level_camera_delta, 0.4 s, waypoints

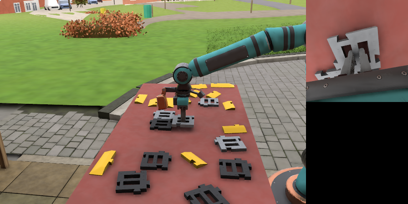R 121 570 1213, 1 100 0, -16 0 -99, 13. Base. Camera 1407, -1 37 93, 100 4 0

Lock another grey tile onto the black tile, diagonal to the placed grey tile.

R498501500500501501487
